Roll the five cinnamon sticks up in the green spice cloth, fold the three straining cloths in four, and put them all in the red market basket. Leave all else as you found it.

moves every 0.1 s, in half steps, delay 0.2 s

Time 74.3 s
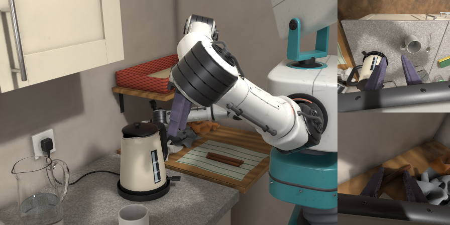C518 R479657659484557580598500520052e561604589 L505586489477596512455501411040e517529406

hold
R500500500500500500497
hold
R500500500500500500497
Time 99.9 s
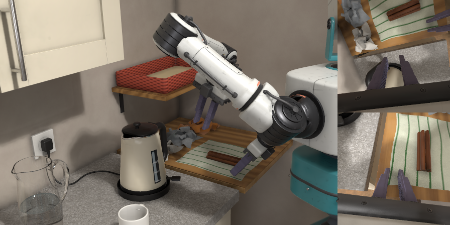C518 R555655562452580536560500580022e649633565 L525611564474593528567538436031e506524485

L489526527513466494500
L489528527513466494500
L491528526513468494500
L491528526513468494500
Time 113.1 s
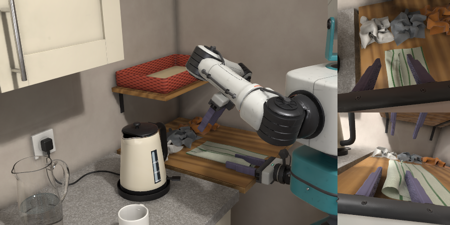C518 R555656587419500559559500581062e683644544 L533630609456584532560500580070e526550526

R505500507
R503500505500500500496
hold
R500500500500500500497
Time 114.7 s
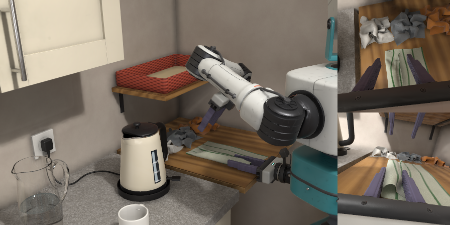C518 R555656588419501559559500581041e684643544 L533630609456584532560500580070e526550526

hold
R498500501500500500497
hold
R500500500
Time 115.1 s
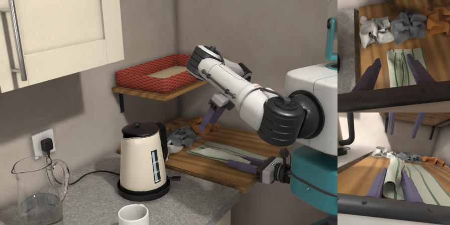C518 R555656588419501559559500581035e684643544 L533630609456584532560500580070e526550526

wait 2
R500500500501500502497
R500500500501500502496
hold
R499500498500500500497
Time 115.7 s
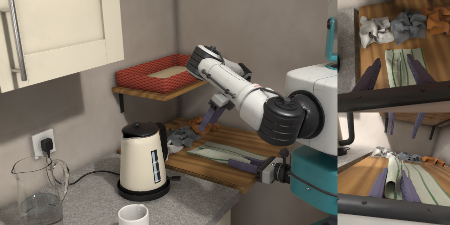C518 R555656588419501559559500581032e684643544 L533630609456584532560500580070e526550526

hold
R500500500500500500497
hold
hold
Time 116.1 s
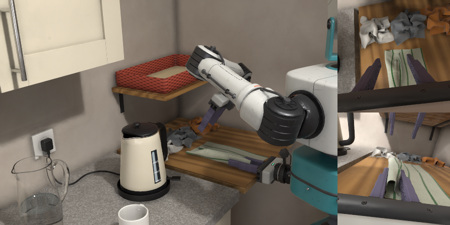C518 R555656588419500559559500581029e684643544 L533630609456584532560500580070e526550526

hold
hold
R501496502486500507497
R502494503472500516508
R504494502469502519497
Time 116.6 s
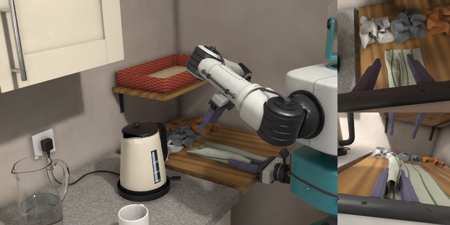C518 R555656588419501559559501581026e684643544 L533630609456584532560500580070e526550526

R504492502468502517500
R502492503468502517500
R502494503470502516508
R502492503470502516500
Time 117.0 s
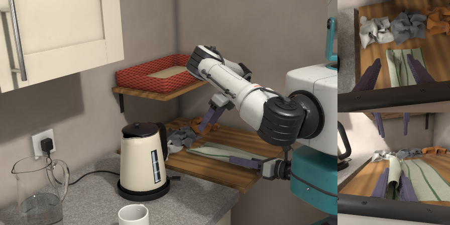C518 R556654589419504559558528577026e685644543 L533630609456584532560500580070e526550526

R502492503468502517508
R502494503469502519500
R502496503471502518500
R502496503471504518500
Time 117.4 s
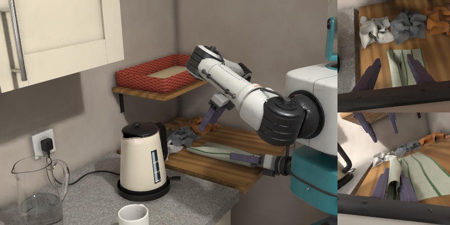C518 R556653589419508559554550567025e685644542 L533630609456584532560500580070e526550526

R502496503469504519500
R503496505469504519500
R503498505471504518500
R502498503471504518500
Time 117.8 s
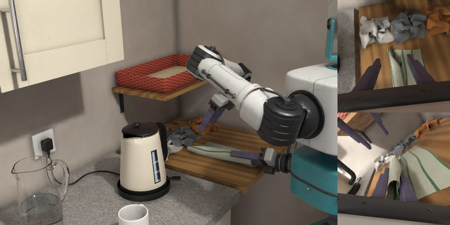C518 R557652590420510559546574550025e686644539 L533630609456584532560500580070e526550526

R502498503472504519500
R502500503472504519500
R504502502470504520500
R502500503470504520500
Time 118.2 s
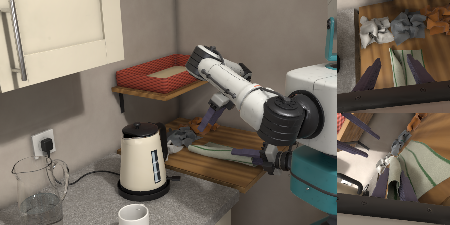C518 R558652591420512559535589530025e685645537 L533630609456584532560500580070e526550526

R502500503472506519500
R502500503472506519500
R502500503473504521500
R502500503473504521500
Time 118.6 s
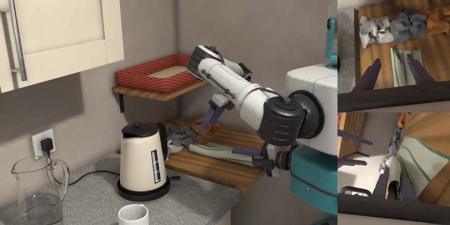C518 R558652592420513559522597508025e685646532 L533630609456584532560500580070e526550526

R502500503475504520500
R501500502485502513500
hold
hold
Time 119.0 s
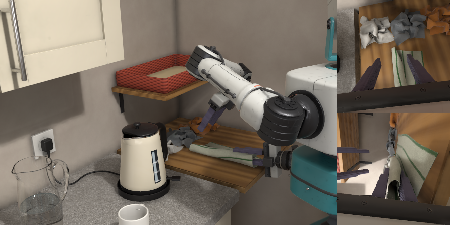C518 R559652592420512558507599488025e683647527 L533630609456584532560500580070e526550526

hold
hold
hold
hold
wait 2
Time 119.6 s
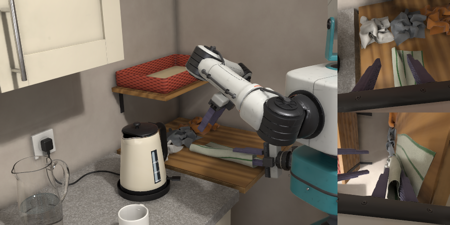C518 R559652592420512558506599487025e683647527 L533630609456584532560500580070e526550526

hold
hold
hold
hold
hold
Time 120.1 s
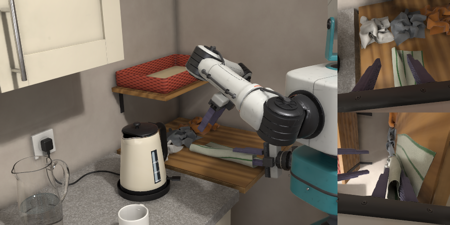C518 R559652592420512558506599488025e683647527 L533630609456584532560500580070e526550526

hold
hold
hold
hold
hold
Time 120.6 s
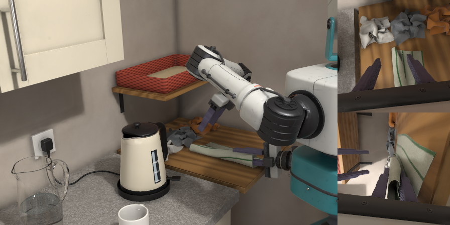C518 R559652592420512558506599488025e683647527 L533630609456584532560500580070e526550526

hold
hold
hold
hold
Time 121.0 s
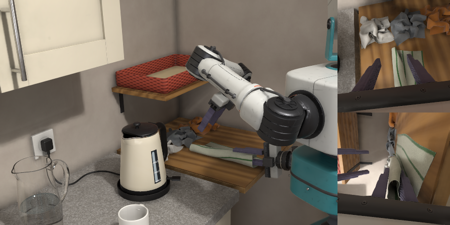C518 R559652592420512558506599488025e683647527 L533630609456584532560500580070e526550526

hold
hold
hold
hold
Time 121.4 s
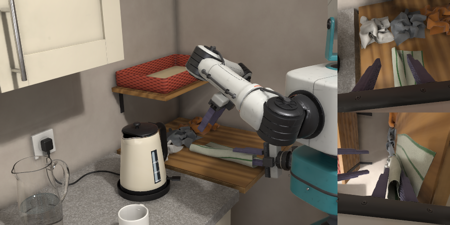C518 R559652592420512558506599488025e683647527 L533630609456584532560500580070e526550526

hold
hold
hold
hold
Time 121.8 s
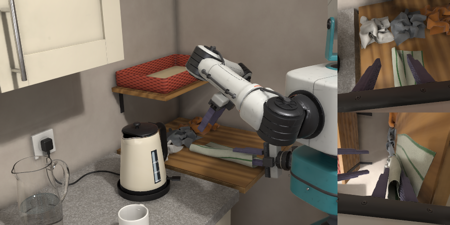C518 R559652592420512558506599488025e683647527 L533630609456584532560500580070e526550526

hold
hold
hold
hold
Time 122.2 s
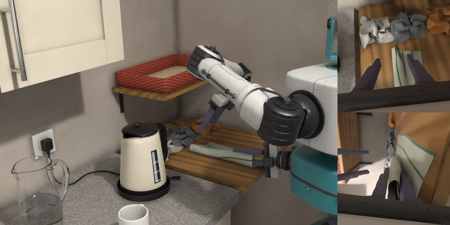C518 R559652592420512558506599488025e683647527 L533630609456584532560500580070e526550526

hold
hold
hold
hold
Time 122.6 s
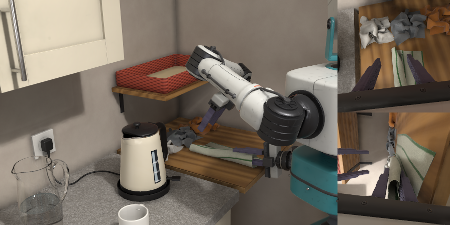C518 R559652592420512558506599488025e683647527 L533630609456584532560500580070e526550526

hold
hold
hold
hold
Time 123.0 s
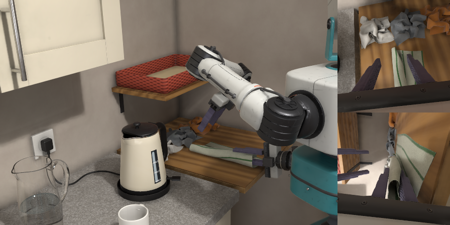C518 R559652592420512558506599488025e683647527 L533630609456584532560500580070e526550526

R501500502488502511500
R502500503476504521500
R503500505472504526500
R503498505472504526500
